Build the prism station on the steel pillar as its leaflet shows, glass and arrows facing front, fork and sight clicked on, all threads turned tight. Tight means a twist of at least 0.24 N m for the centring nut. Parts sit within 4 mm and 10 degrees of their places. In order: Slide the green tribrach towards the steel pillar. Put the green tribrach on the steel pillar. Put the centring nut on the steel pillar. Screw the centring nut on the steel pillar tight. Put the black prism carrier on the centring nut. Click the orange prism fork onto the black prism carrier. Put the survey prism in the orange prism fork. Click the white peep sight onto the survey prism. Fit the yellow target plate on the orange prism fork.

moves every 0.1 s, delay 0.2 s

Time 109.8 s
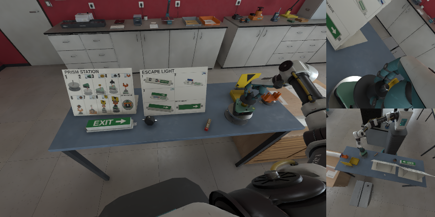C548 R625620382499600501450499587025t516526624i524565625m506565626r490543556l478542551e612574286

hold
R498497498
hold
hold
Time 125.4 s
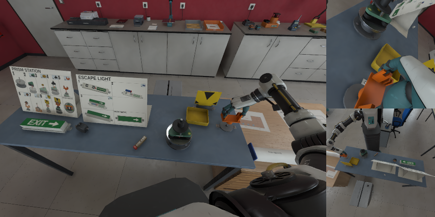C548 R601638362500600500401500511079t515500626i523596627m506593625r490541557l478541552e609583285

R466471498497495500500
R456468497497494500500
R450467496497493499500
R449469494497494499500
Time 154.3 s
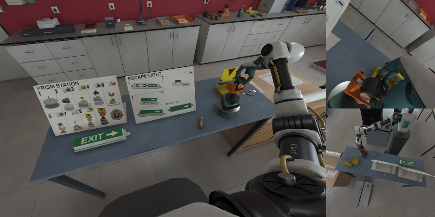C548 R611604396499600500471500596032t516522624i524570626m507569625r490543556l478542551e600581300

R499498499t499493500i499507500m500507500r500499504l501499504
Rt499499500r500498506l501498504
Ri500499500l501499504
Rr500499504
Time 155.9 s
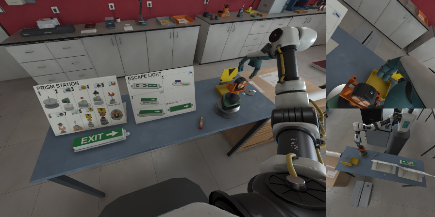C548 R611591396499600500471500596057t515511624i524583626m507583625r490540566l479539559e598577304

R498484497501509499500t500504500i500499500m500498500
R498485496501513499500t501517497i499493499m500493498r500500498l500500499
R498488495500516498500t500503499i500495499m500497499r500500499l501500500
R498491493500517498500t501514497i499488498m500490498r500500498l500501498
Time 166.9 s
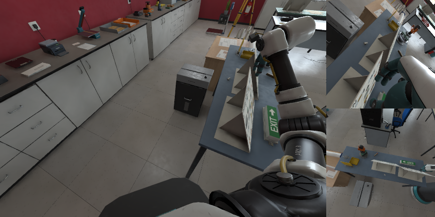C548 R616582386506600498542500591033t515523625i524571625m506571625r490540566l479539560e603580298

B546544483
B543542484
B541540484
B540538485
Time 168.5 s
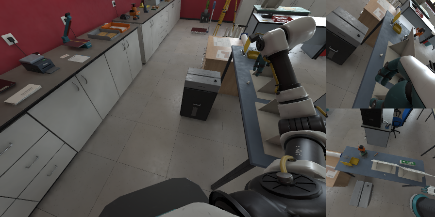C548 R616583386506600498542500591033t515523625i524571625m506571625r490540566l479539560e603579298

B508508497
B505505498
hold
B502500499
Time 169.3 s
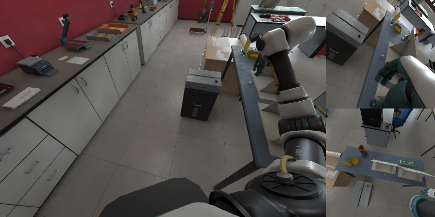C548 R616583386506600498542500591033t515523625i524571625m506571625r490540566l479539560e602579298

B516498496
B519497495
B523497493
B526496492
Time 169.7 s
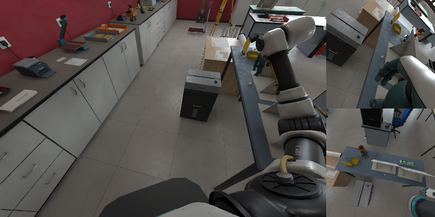C548 R615582386506600498542500591033t515523625i524571625m506571625r490540566l479539560e602580298

B529495492
B531495491
B533495490
B536495490
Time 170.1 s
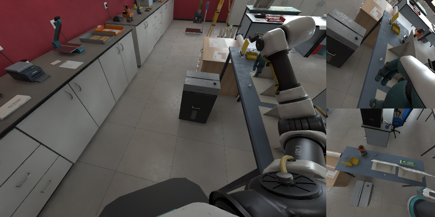C548 R616582386506600498542499591033t515523625i524571625m506571625r490540566l479539560e602580298

B540494489
B542493488
B543493488
B544493488
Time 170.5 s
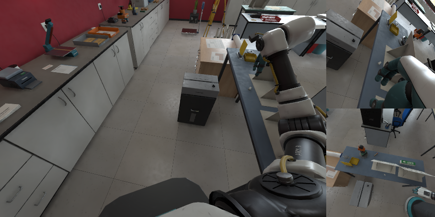C548 R615582386506600498542499591033t515523625i524571625m506571625r490540566l479539560e602580299

B546493487
B547493486
B549492485
B550492485
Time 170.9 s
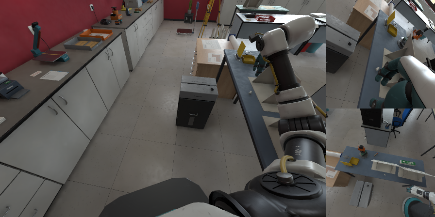C548 R616583386506600498542500591033t515523625i524571625m506571625r490540566l479539560e602579298

B551492486
B551492486
B552492485
B552492485
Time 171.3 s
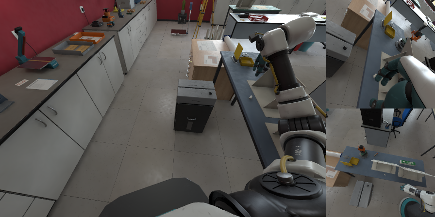C548 R616583386506600498542500591033t515523625i524571625m506571625r490540566l479539560e602580298

B552492485
B552492485
B551492485
B551492486
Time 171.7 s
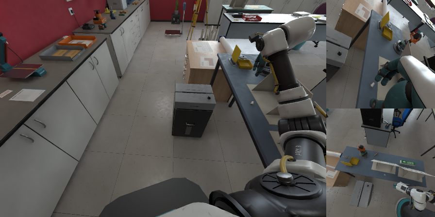C548 R616583386506600498542500591033t515523625i524571625m506571625r490540566l479539560e602580298

B551492486
B548492486
B547492486
B546493487
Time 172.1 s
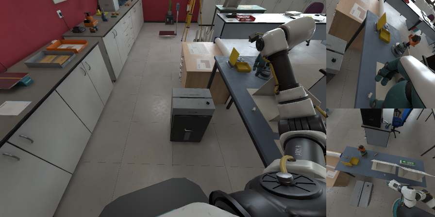C548 R616582386506600498542500591033t515523625i524571625m506571625r490540566l479539560e602580298

B545493487
B542493488
B540493488
B538494489
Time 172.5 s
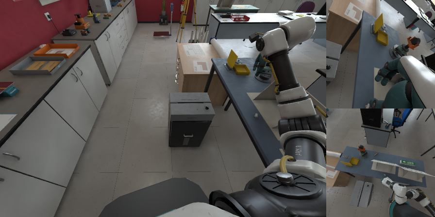C548 R615583386506600498542500591033t515523625i524571625m506571625r490540566l479539560e602579298

B536495490
B534495490
B531495491
B528496492
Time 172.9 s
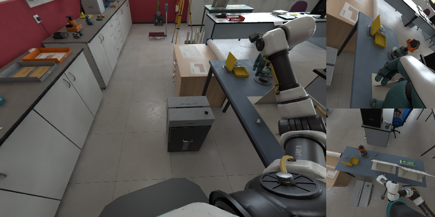C548 R615583386506600498542500591033t515523625i524571625m506571625r490540566l479539560e602579297

B525496493
B523496493
B519497494
B516498496
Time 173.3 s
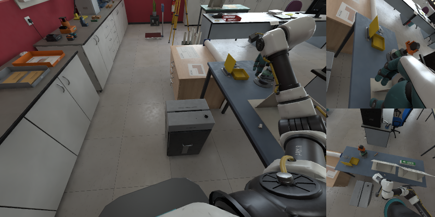C548 R615583386506600498542500591033t515523625i524571625m506571625r490540566l479539560e603579297

B513498497
B510499497
B506499498
hold
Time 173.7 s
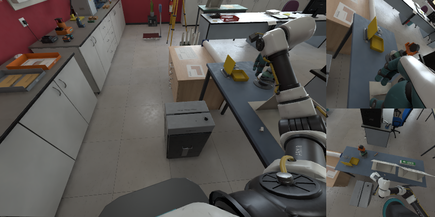C548 R615583386506600498542500591033t515523625i524571625m506571625r490540566l479539560e603579297

hold
hold
hold
hold
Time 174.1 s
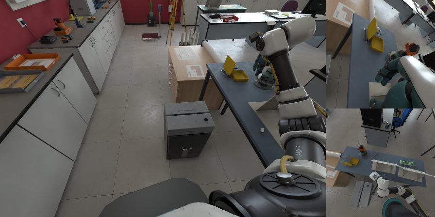C548 R615583386506600498542500591033t515523625i524571625m506571625r490540566l479539560e603579297

R501503498500505499500
R503509496500510499500
R505515494500514499500
R507518492500517499500
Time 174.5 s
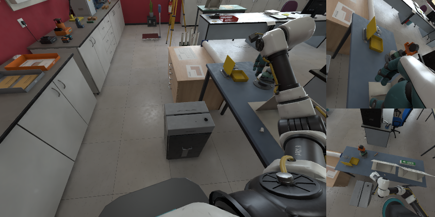C548 R616583386506600498544499590033t515523625i524571625m506571625r490540566l479539560e602580298

R508521491500519499500
R509522491501519500500
R509524490501519501500
R510524490501519501500
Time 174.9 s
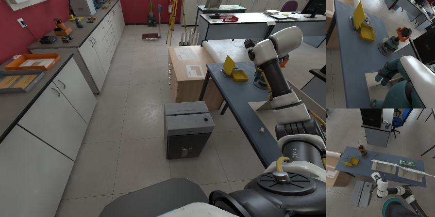C548 R619590383507600496562499578033t515523625i524571625m506571625r490540566l479539560e602584296

R511525489500520501500
R512525489501519501500
R512525488501519501500
R513526487501519500500
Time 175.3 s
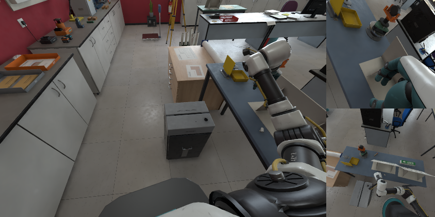C548 R623601380504600496581499559033t515523625i524571625m506571625r490540566l479539560e602587293

R513526486501519501500
R514527485501519501500
R515527484501519501500
R516527483501519500500
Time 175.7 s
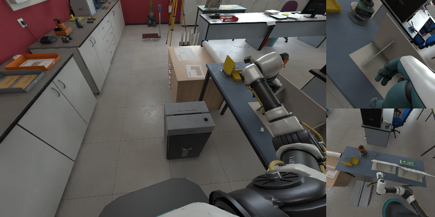C548 R628612375502600497594500535033t515523625i524571625m506571625r490540566l479539560e602590290

R516527482501519500500
R516527481501519500500
R516527479500519500500
R517527478500519500500
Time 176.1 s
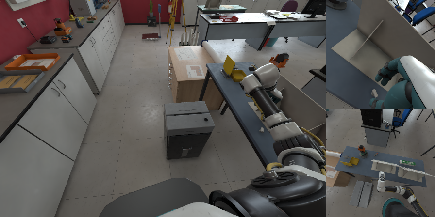C548 R635624369500600498600500510033t515523625i524571625m506571625r490540566l479539560e603592287

R517527477501519500500
R517526476501519499500
R517526475500519499500
R516526475500518500500
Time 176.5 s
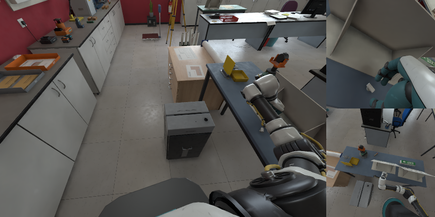C548 R642635361499600499599501483033t515523625i524571625m506571625r490540566l479539560e603594284

R513524478500516500500
R510519482500512499500
R504511490
hold
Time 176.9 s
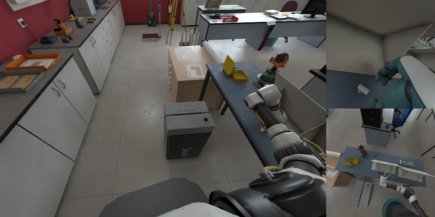C548 R649646351499600500591501459033t515523625i524571625m506571625r490540566l479539560e603596283

R499498499500500500500
R499497499
hold
R500502502
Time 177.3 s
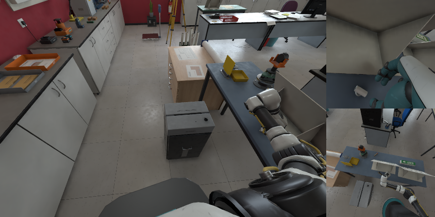C548 R650650349500600500589500454033t515523625i524571625m506571625r490540566l479539560e602597282

R503511507501501500500
R503519509
R502521508
R500519504
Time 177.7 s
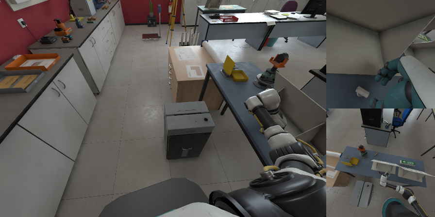C548 R651652350500600500589500454033t515523625i524571625m506571625r490540566l479539560e600598285

R499518501
R499513499500500499500
hold
hold
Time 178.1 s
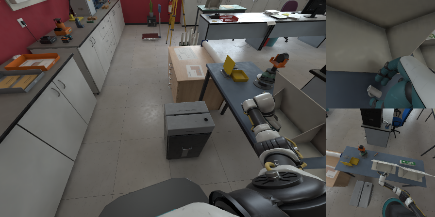C548 R652660353499600500589501454033t515523625i524571625m506571625r490540566l479539560e592601291

R498498498
hold
hold
Rt500506500i500495500m500495500
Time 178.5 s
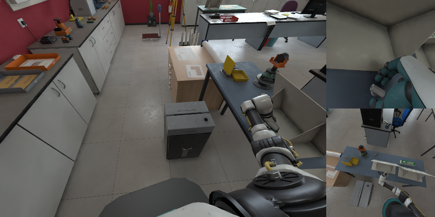C548 R652662353500600500589500454033t515523625i524571625m506571625r490540566l479539560e591602292

hold
Rt500506500i500495500m500495500
Rt500505500i500495500m500495500
Rt500504500i500495500m500495500
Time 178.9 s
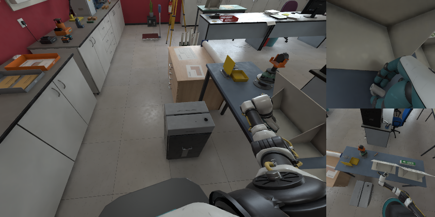C548 R652662353500600500589500454024t515528625i524566625m506566625r490540566l479539560e591602292

Rt500505500i500495500m500495500
Rt500505500i500495500m500495500
Rt500505500i500495500m500495500
Rt500504499i499498499m500499499
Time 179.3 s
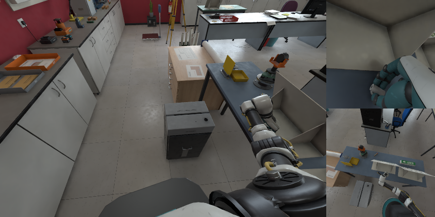C548 R652662353500600500589500454013t515533625i524561626m506561625r490540566l479539560e591602292

Rt501511496i499496498m500496497r500500498l500500498
Rt502518493i498493497m500493496r500500497l501500497
Rt502519493i498491497m499492496r500500497
Ri498490497m499491497r500500497l501501497
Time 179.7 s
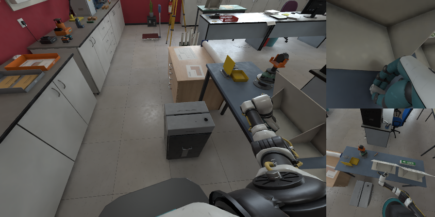C548 R652662353500600500589500454010t515535624i524559625m506559625r490540565l478539558e591602292

Rr500500497
R499493499r500500497l500500498
R499483499r500500497l500500498
R499475499
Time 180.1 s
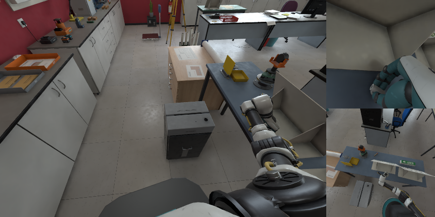C548 R652662353500600500589500454008t515536624i523559626m506559625r490540561l479540555e591602292

R499473498m500492496r500501498l500501498
R499478498
R499487498
Rr500501499l500501499
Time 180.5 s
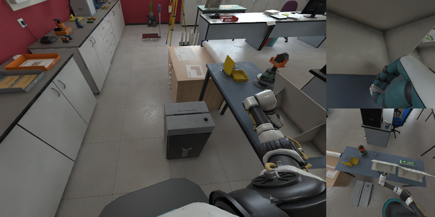C548 R652654353500600500589500454008t515536624i523559626m506558625r490541558l479540553e595600290

hold
hold
R497486502500498500500r499501499
R495472506500495501500
R491460514501489501500
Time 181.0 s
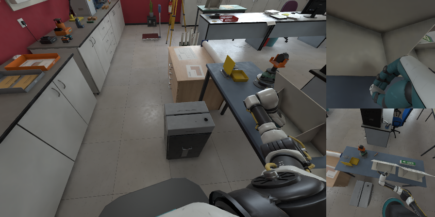C548 R652652353500600500589500454008t515536624i523559626m506558625r490542557l478542551e596599289

R486459520502485502500
R484461524502482502500
R484464525502481503500
R485467525503480502500
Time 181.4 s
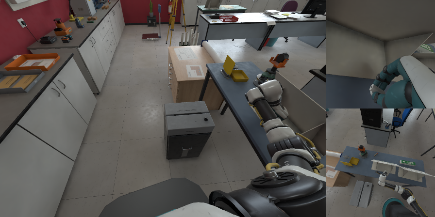C548 R649640358499600501594502466008t515536624i523559626m506558625r490542556l478542551e600595288

R486469524503480501500
R487470523503480501500
R488470522503480501500
R489470521504480500500
